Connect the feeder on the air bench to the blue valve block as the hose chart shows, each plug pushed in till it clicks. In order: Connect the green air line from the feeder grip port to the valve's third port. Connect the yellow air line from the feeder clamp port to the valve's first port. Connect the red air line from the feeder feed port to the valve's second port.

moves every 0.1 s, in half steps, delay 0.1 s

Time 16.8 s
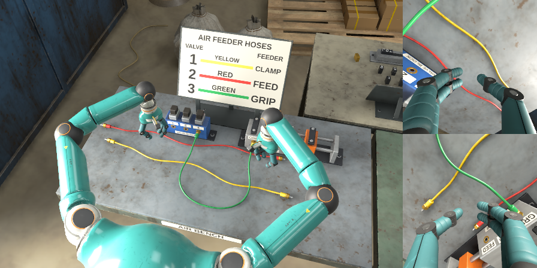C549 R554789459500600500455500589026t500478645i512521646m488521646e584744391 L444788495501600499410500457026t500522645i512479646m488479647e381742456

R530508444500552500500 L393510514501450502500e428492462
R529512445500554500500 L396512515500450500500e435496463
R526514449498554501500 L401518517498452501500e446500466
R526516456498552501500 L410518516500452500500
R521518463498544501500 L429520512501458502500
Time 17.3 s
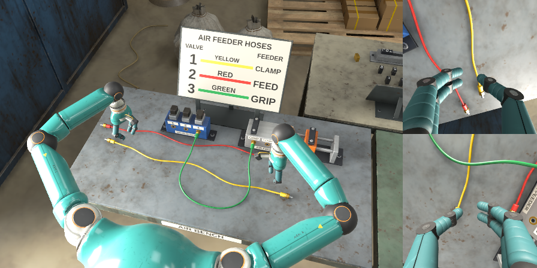C549 R562791443500600500504500600026t500478645i512521646m488521646e593743376 L415791499501600500439500421026t500522645i512479646m488479647e363741446

R516514471498538501500 L446518510501466502500
R512514480500526500500 L460516506500476500500
R510512485500516500500 L471514505500486500500
R505508493 L486508503
hold
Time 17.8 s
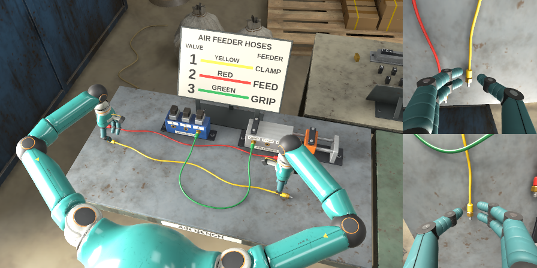C549 R566795436500600500534500594026t500478645i512521646m488521646e596743368 L401796501501600500464500407026t500522645i512479646m488479647e356742442

R500500500500500500500
hold
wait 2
R508510498500502500500 L496508505
R515520494 L491518508500502500500
R518532492500504500500 L491530508
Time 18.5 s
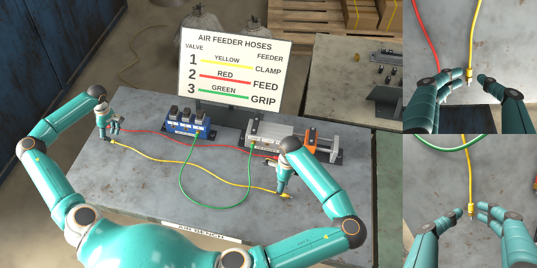C549 R567796436500600500535500594026t500478645i512521646m488521646e596743367 L400797502500600500464500407026t500522645i512479646m488479647e356742442

R517540493500504500500 L492534507
R511540496 L494534506
R503532498 L496528505
R502522499 L499520503
R500514500 L500512500
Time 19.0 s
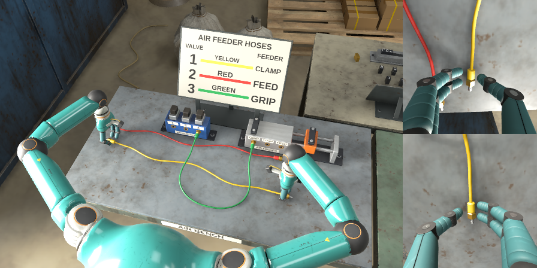C549 R570805434500600500537500593026t500478645i512521646m488521646e597746364 L398805504500600500463500407026t500522645i512479646m488479647e356745442

R500508500
hold
Rt500499500
hold
Lt500501500
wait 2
Rt500504500i500495500m500496500 Lt500496500i500505500m500505500
hold
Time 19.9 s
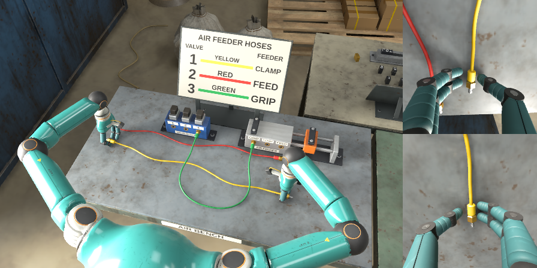C549 R570807434500600500537500593026t500478645i512521646m488521646e597746364 L398806504500600500463500407026t500522645i512479646m488479647e356745442

Rt500505500m500496500 Lt500496500m500505500
Rt500505500i500495500m500496500 Lt500496500i500505500m500505500
Rt500504500i500495500m500496500 Lt500496500i500505500m500505500
Rt500505500i500495500m500496500 Lt500496500i500505500m500505500
Rt500499500i500495500m500499500 Lt500501500i500505500m500501500
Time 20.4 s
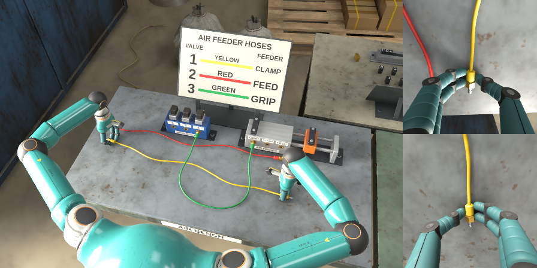C549 R570807434500600500537500593013t500484645i512514647m488515646e597746364 L398806504500600500463500407014t500517645i512486647m488486647e356745442

Rt500512495i500492497m500492497 Lt500494498i500504498m500505498
Rt500524487i500483491m500482492 Lt500481492i500513494m500514494
Rt500533480i500476487m500475488 Lt500470483i500521489m500522489
Rt500530481 Lt500468480i500524487m500525487
Rt500530482m500475488 Lt500469481m500526487
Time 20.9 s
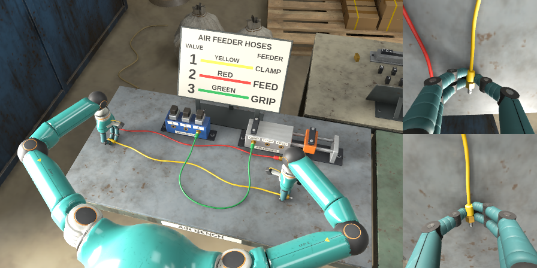C549 R570807434500600500537500593008t500487644i512512646m488514646e597746364 L398806504500600500463500407009t500514644i512489646m488488646e356745442

Ri500476487 Lt500470482i500525487
Lt500471483
R500498500 L500500500
R499486503 L500488500
R499472503500498500500 L503474501500502500500
R498460505500488500500e497482502 L507458501500508500500
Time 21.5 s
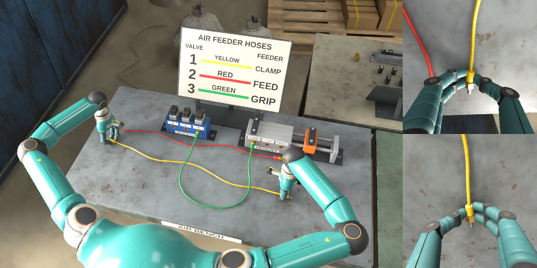C549 R570806434500600500537500593008t500488644i512512646m488514646e597746364 L398805504500600500463500407008t500513644i512488646m488487646e356745442

R499452510500476500500 L511446499500518500500
R496450518500464500500 L520442498500530500500
R494456526500456500500 L530446497498538501500e520482512
R493462532500454500500 L539452496498542501500
R492468534500452500500 L548460496500542500500
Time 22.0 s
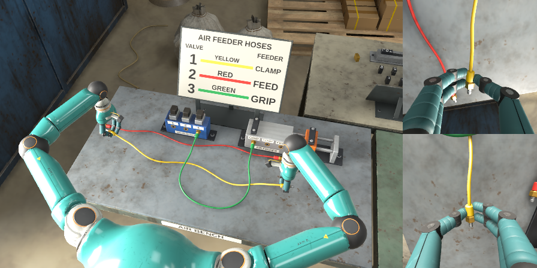C549 R569794438500600500513500599008t500488644i512512646m488514646e595743368 L403792503500600500444500417008t500513644i512488646m488487646e358741443

R489474538500450500500 L556470494500542500500
R487480542500452500500 L562478492500542500500
R485488543500452500500 L566486490500542500500m500527486
R484492546502452499500 L570490490500544500500
R483496544502452499500e479498544 L575496490500544500500
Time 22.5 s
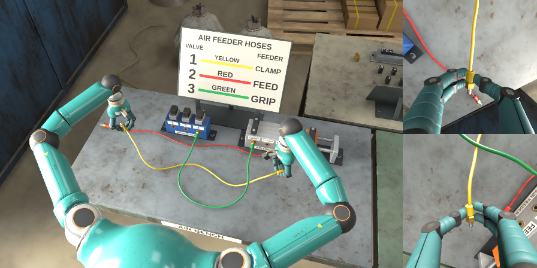C549 R566788449499600499467500595008t500488644i512512646m488514646e591743379 L418784501500600500416500445008t500513644i512488646m488487646e367740449

R481500543502452499500e477498541 L577502491500542500500
R482504542502452499500e476502539 L577508491500542500500e548500521
R482510542500452500500 L577512491499542498500
R482510542500452500500 L576514492501542497500
R483514539502452499500 L572518494502542499500
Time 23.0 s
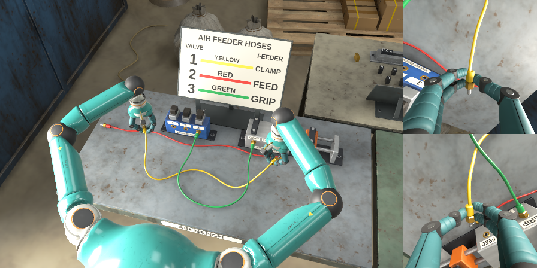C549 R561788461500600500429500571008t500488644i512512646m488514646e585744391 L439785499500600500401500483008t500513644i512488646m488487646e380740455

R484516537502452499500 L567522497500542500500
R485518534500454500500 L560524501500540500500t500472484m500527485
R490518531500458500500 L553526505502534499500
R492518527502466499500 L542526509502524499500
R496520525502482499500 L528524514500512500500
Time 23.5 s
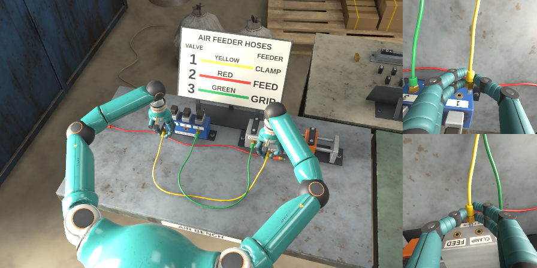C549 R557793470500600499406500534008t500488644i512512646m488514646e578747400 L456791498500600500402500521008t500513644i512488646m488487646e394744460

R498522524 L520522514
R499516519 L511516512
R500508509500500500500 L504508507
R501502502 L499502503
R500500500
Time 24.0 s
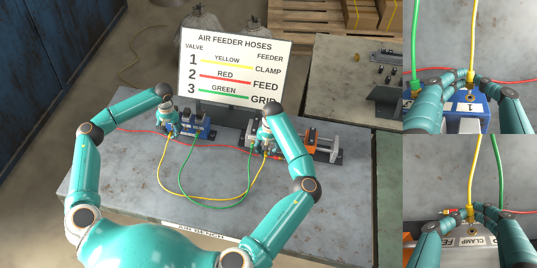C549 R557797476500600500404500526008t500488644i512512646m488514646e574749404 L461796502500600500403500526008t500513644i512488646m488487646e399747461

Rt500529483i500475487m500474487
hold
R500500500
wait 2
R500500504 L500500504t500472485i500526486
R499500507 L500502509498500501500
R500500509 L501504511
R501500511 L501502511497500499500
